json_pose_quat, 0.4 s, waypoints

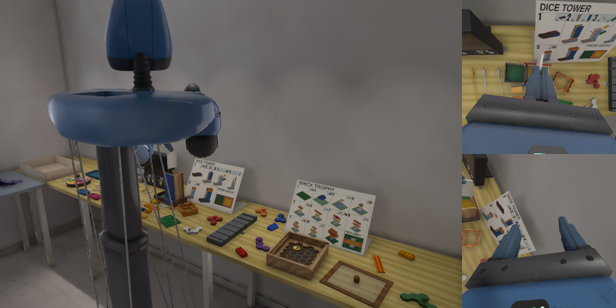R 704 257 635, 74 32 -59, 67 -27 69, 70. L 686 505 375, 51 -14 -85, -25 -97 0, 4. Base. Camera -778 -876 881, 82 51 -26, 53 -85 -1
{"right": {"position": [0.704, 0.257, 0.635], "rotation": [0.138, 0.672, 0.588, 0.429], "gripper": 0.070}, "left": {"position": [0.686, 0.505, 0.375], "rotation": [0.036, 0.954, -0.123, 0.270], "gripper": 0.004}, "base": [0.000, 0.000, 0.000]}

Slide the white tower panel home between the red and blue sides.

{"left": {"position": [0.690, 0.536, 0.357], "rotation": [0.023, 0.958, -0.086, 0.273], "gripper": 0.000}}
